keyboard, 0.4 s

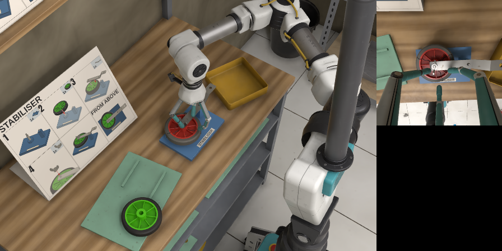R 9 1397 1002, -1 100 0, 93 1 36, 52, tips 0 -32 200, 28 16 200, -28 16 200. Camera 2287, 0 82 58, 100 0 0

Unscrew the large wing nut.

> d3 w29 e1
